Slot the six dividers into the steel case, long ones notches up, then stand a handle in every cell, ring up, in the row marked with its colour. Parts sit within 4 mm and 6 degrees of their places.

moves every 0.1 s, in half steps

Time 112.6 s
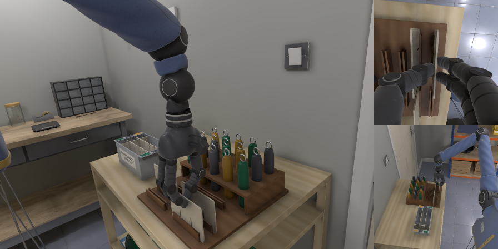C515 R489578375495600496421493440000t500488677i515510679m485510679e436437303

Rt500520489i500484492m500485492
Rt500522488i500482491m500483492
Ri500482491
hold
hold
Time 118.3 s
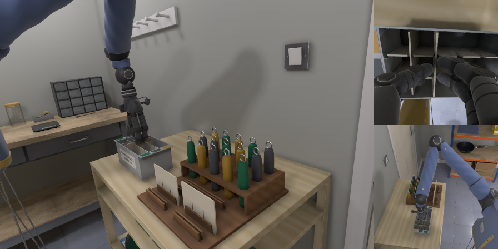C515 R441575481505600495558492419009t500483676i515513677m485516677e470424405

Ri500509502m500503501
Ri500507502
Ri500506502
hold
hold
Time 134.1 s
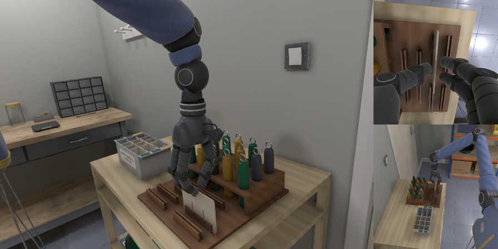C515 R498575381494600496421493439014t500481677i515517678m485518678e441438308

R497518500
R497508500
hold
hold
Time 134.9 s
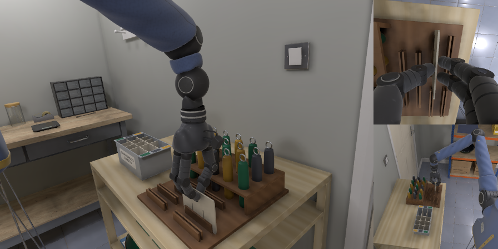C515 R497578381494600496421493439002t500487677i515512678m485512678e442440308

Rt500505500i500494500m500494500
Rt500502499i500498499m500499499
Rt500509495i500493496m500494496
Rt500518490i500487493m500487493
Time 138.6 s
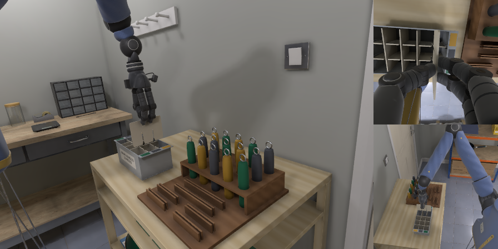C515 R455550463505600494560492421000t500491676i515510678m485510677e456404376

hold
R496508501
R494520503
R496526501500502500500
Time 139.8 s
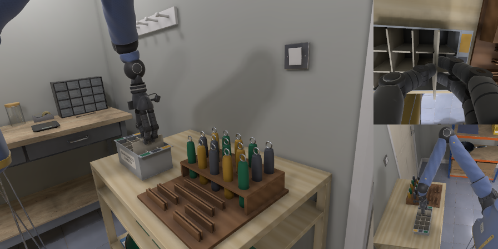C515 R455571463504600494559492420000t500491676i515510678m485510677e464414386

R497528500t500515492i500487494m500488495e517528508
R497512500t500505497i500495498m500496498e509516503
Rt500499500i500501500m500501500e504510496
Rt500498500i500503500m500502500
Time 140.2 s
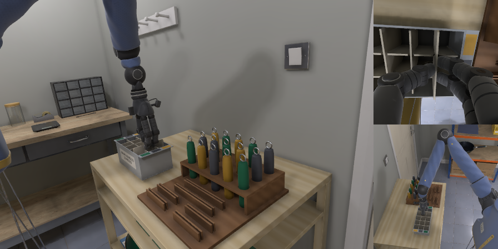C515 R454575463505600494559492420000t500489676i515510677m485510677e466417388

Rt500498500i500504500m500504500
Rt500497499i500505500m500505500
Rt500494500i500507501m500508501
Ri500508502m500508502
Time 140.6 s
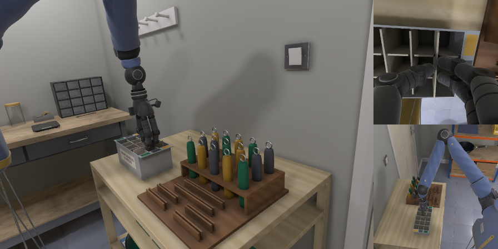C515 R455575463504600494559493420006t500485676i515513676m485515677e466417388

Ri500508502m500503501
Ri500508502
Ri500507502m500499500
Ri500506502m500499500
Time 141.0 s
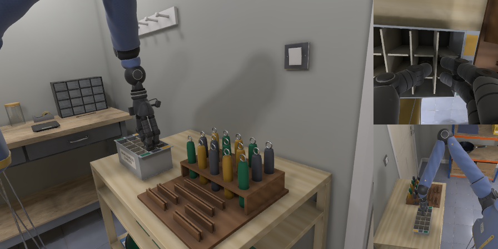C515 R455575463505600494559493420014t500482676i515518677m485518678e466417387

Ri500505502
hold
Ri500504502
Ri500503502
hold
R497484500
R497462497t500496500i500506502m500503500
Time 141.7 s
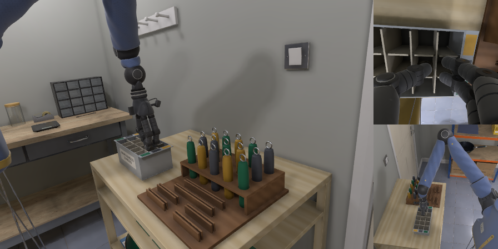C515 R455574463505600494559492420015t500482676i515521679m485518678e466417387

R505436491500502500500t500492500i500507500m500508500
R515418481500506500500i500504499
R536420465501512501500
R557438449503516500500i500500499m500502500e484510396
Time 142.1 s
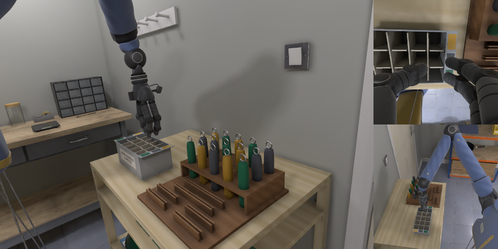C515 R459559459504600495556494417029t500474676i515526679m485525678e460410373

R572460436504520501500e489528390
R577478432504524501500e492536398
R579488432504528501500e494544408
R577494432503528500500e494548417
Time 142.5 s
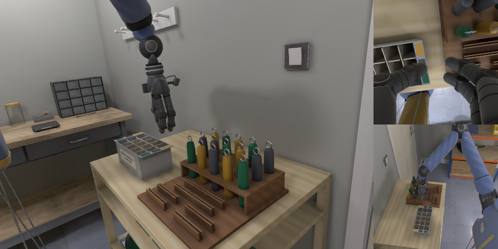C515 R476553445502600499540498409029t500474676i515526678m485525678e457418350

R578498431503530500500
R579498429503530500500
R581498428503530500500
R578500428504530499500
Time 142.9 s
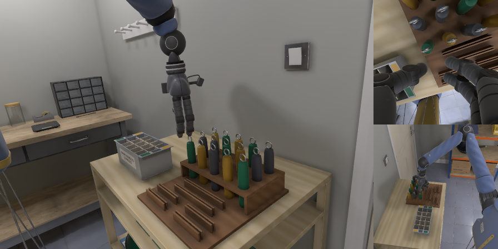C515 R493553430500600502519502402029t500474676i515526678m485525678e455428333

R579500429506528500500
R579500429504528501500
R578498431503526500500e495542462
R572498434501522499500
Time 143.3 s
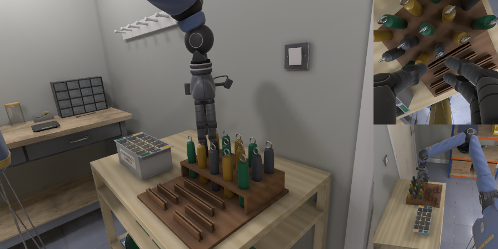C515 R510554415499600507499507400029t500474676i515526678m485525678e452438321

R560498444501518499500e494510486
R544498460500514497500e493480504
R524496478e496476510
R505494491499502499500e500492506
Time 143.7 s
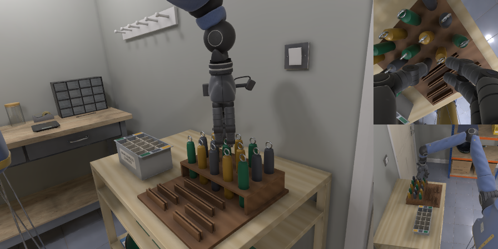C515 R521554406500600508489508401029t500474676i515526678m485525678e450436320

Re501502501
hold
R497498500
R497510500
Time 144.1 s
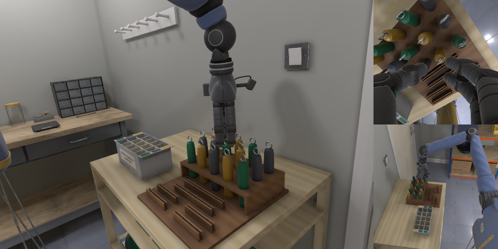C515 R521554406500600508489508401029t500474676i515526678m485525678e450436320

R500526497
R501536496
R500540497
R499540499
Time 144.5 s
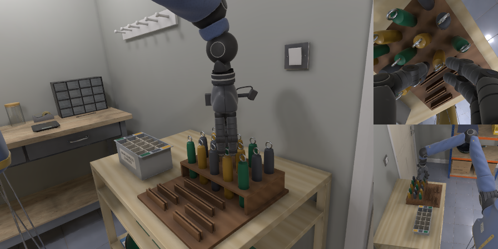C515 R522562405500600508489508401029t500474676i515526678m485525678e452440321

R496540499t500502500i500497500m500497500
R497534500t500504500i500495500m500495500
R497524500i500495500m500495500
R497512500t500504500i500495500m500495500
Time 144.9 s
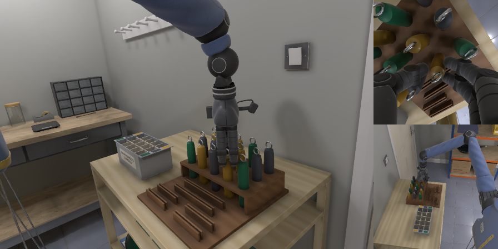C515 R522570405500600508489508401022t500477676i515522678m485522678e454444321

Rt500504500i500495500m500495500
Rt500504500i500495500m500495500
Rt500501499i500498499m500498499
Rt500507497i500494497m500494497
Rt500514494i500490495m500490495
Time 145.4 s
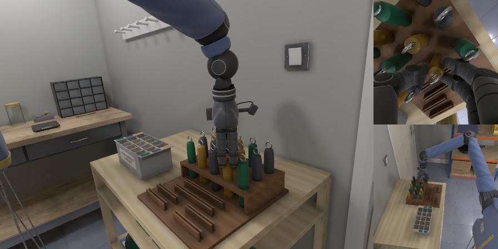C515 R522571405500600508489508401018t500478676i515518678m485518678e454444321

Rt500516494i500489496m500488496
hold
Rm500488496
hold
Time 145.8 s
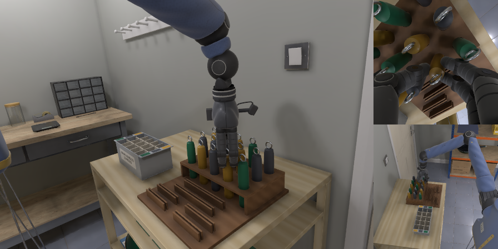C515 R522571405500600508489508401015t500480676i515517677m485518678e454444321

hold
R496494501
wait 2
R497476500
R496452499
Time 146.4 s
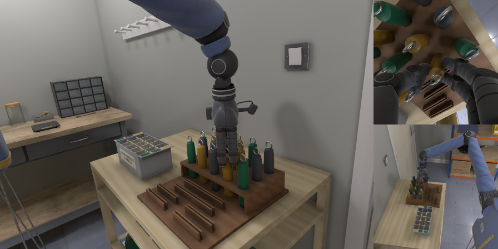C515 R522569405500600508489508401015t500480676i515517677m485518678e454443321

R496424499
R496404501
R496394501
R496392501
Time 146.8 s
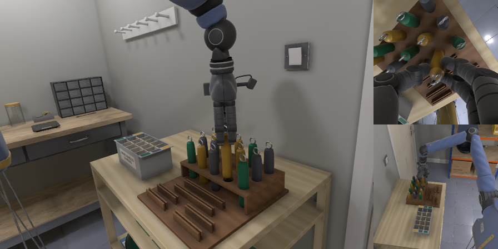C515 R521551405501600508489508401015t500480676i515517677m485518678e449434320

R493390504
R486396512500500500500
R471408530e475428529
R453424552e479430536
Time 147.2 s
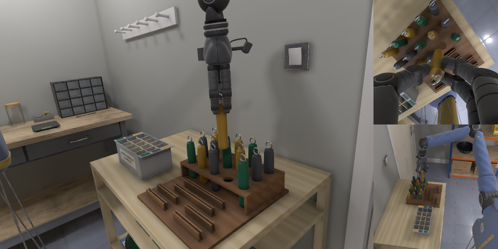C515 R519530408501600508489508401015t500480676i515517677m485518678e442420323

R439446569e491454533
R434466575
R432482576
R429490579
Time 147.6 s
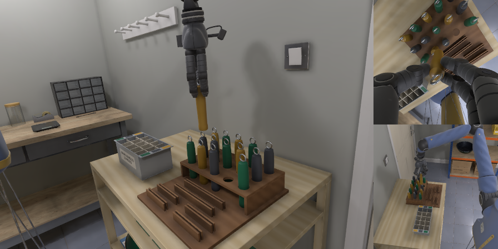C515 R506521424502600507489507401015t500481676i515517677m485518678e441411330

R428496581500500503500
R427498582
R427498582
R427500582
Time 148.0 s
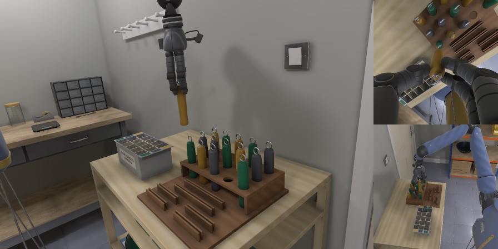C515 R491521442501600506488506401015t500481676i515517677m485518678e443405340

R428504581e528504543
R428510581501500501500e532508547
R429518579e527502556
R431524578e521494565
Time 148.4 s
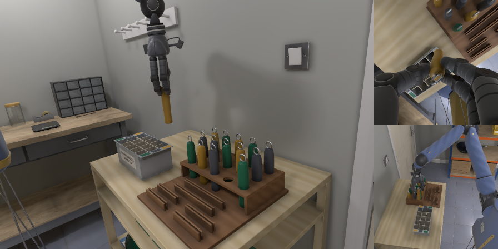C515 R476524459501600506488506401015t500481676i515517677m485518678e447403353

R431526578501500501500e521494567
R429528579e521496573
R431530578e520498577
R431530578e519498582
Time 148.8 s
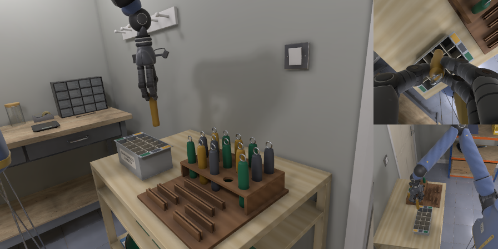C515 R462530476501600505488505401015t500481676i515517677m485518678e451399371

R431530578501500501500e517500586
R432530576e517508586
R434528575e535536576
R438526570e545552568
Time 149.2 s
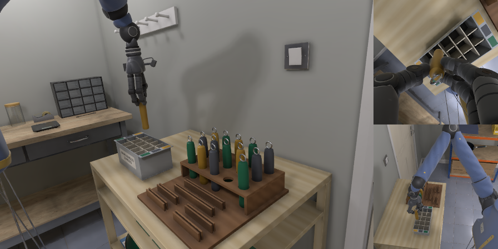C515 R447537493501600505488505401015t500481676i515517677m485518678e455400391

R450522555m500487495e541552553
R464514537e532546536
R478504520e522532515
Re510516501
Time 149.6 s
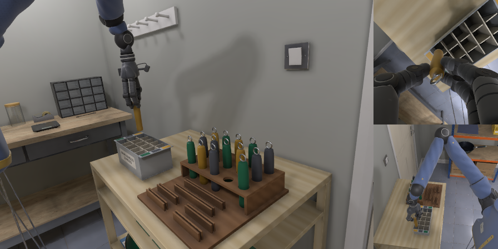C515 R440541502501600505488505401015t500481676i515517677m485518678e460408400

hold
hold
R497498500
hold
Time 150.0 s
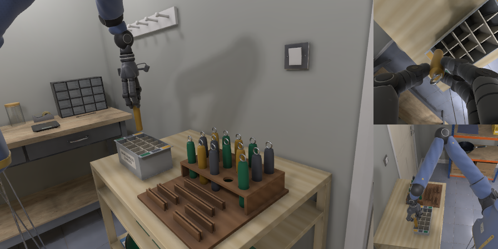C515 R440541502500600506488506401015t500481676i515517677m485518678e461408400

R497500500
R499500499
hold
hold
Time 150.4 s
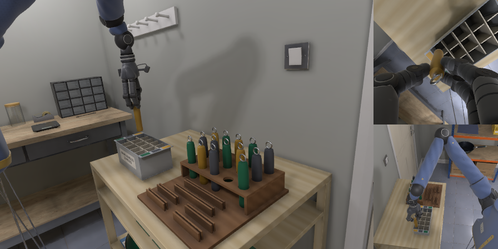C515 R440541502500600506488506401015t500481676i515517677m485518678e461409400

hold
R500510500500496500500
R503524497500490500500
R503532497
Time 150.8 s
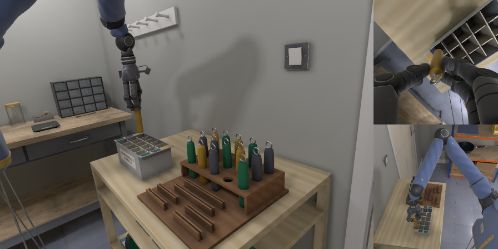C515 R441544502500600506492506401015t500481676i515517677m485518678e462410400

R499536499501496499500
R497542500
R497550500e520536519
R497564500e524544524
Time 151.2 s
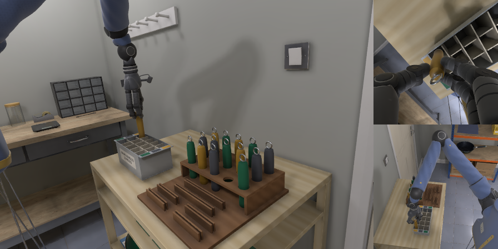C515 R441554501500600506494506400015t500481676i515517677m485518678e465415404

R497570500e525546526
R497562500e520540522
R496548499e516534518
R496534499e512530514
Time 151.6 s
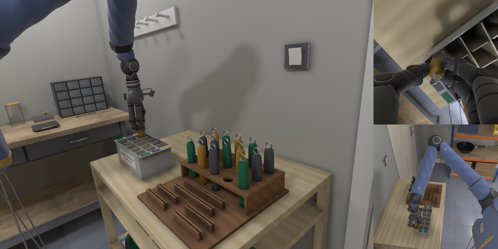C515 R441568501500600506493506400015t500481676i515517677m485518678e469422410

R496520499t500510496i500493498m500490496
R497510500t500504499i500498500m500496499
Rt500499500i500501500m500501500
Rt500498500i500502500m500502500
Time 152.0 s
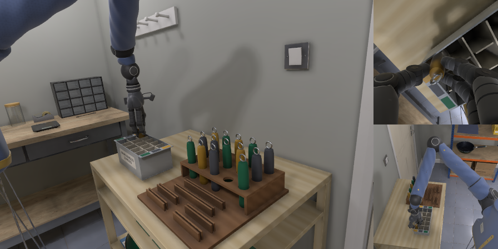C515 R441571502500600507493507400017t500479676i515518678m485519678e470424411

Rt500497500i500503500m500503500
Rt500497500i500503500m500503500
Ri500503500
Rm500502500
Ri500502500m500502500
Rt500499500i500502500
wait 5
R496496499
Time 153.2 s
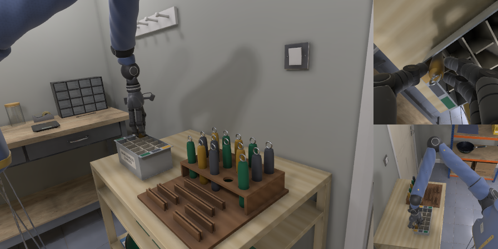C515 R441571502500600507493507400026t500475676i515524678m485524678e470424411

hold
R497496500
hold
hold
R497476500
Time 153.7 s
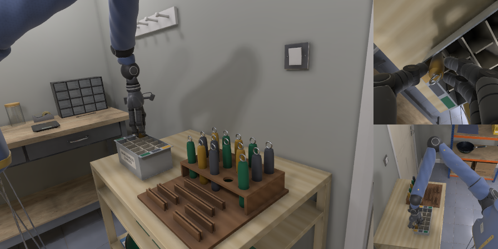C515 R441571501500600506493506400026t500475676i515524678m485524678e470424411

R497452500t500498501i500502501m500501500
R496426499i500502501
R496408499i500501500e480460464
R499406496e479464461
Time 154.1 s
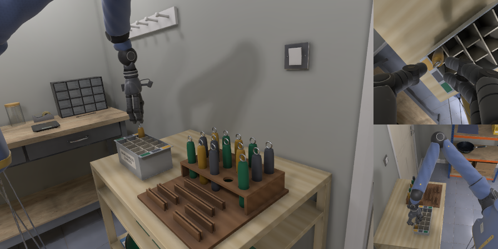C515 R441554501501600507493507400029t500473677i515525678m485525678e466416404

R507416490e482468458
R526436473e489484442
R549460452e499502426
R564482437e507518415
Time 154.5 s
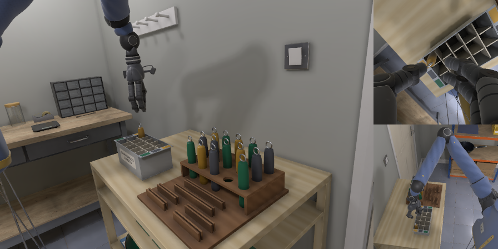C515 R449543494500600507494507400029t500473677i515525678m485525678e463412391

R572496428e511528414
R574504426e508532416
R574508426499498499500e506534419
R572506428e504536421
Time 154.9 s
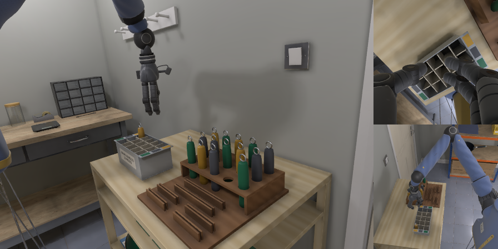C515 R465544477500600507495507400029t500473677i515525678m485525678e464418372

R572506425e503540422
R572506428e501540426
R572508428499498499500
R574508426
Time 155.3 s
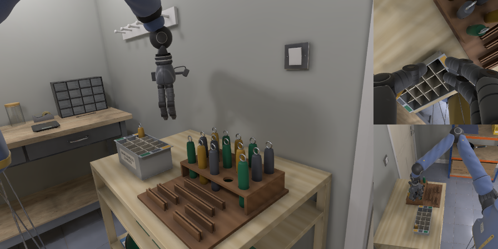C515 R482547461499600507496507400029t500473677i515525678m485525678e464426355

R574506426
R572506428500500497500e495542439
R572506428e496544443
R575506425499498496500e493536452
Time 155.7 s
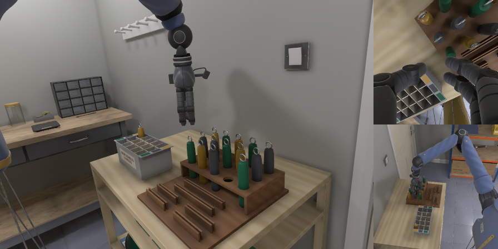C515 R498549445499600508496508400029t500473677i515525678m485525678e462435340

R574506426e487506468
R574506426e485500472
R572502428499500499500
R574506426499498499500
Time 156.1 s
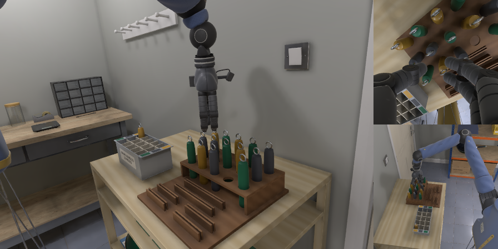C515 R514551429499600508497508400029t500473677i515525678m485525678e459438333

R574506426e491494489
R575506425e491488495
R575502428500500497500e497500494
R569506428e501510496
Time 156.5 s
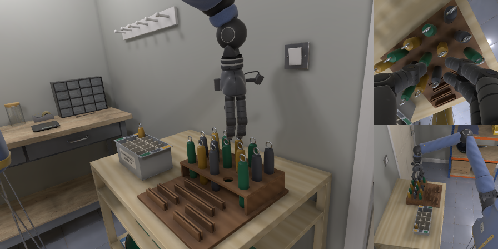C515 R531553413499600509498509400029t500473677i515525678m485525678e457437330

R565504432e504510501
R553502448499498496500e507510504
R536500463
R515498481
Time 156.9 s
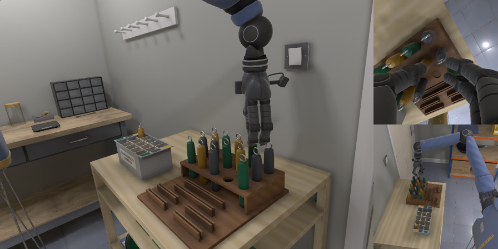C515 R541555403500600508499508400029t500473677i515525678m485525678e458439329

R503496494
hold
hold
R497512500500502500500
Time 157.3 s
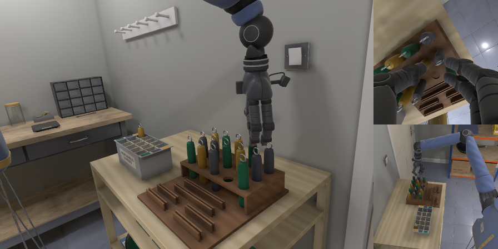C515 R542555402500600508499508400029t500473677i515525678m485525678e457439329

R499528499
R497540497500502500500
R496542499500502500500
R496542499
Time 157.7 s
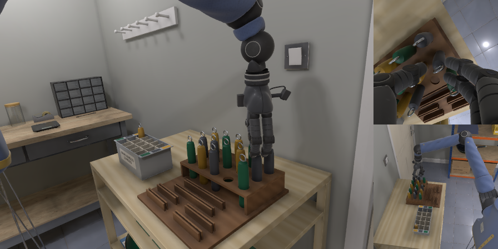C515 R542564402500600508497508400029t500473677i515525678m485525678e459442329

R496538499t500505500i500496500m500495500
R497528500t500506500i500495500m500494500
R497520500t500506500
Rt500506500i500495500m500494500
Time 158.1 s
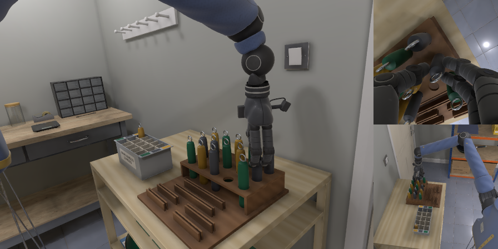C515 R542571402500600508497508400019t500479677i515521678m485520678e461445330

Rt500506500i500495500m500498500
R496496501t500504498i500498499m500497499
Rt500510495i500494497m500492496
Rt500515493i500489495m500487495
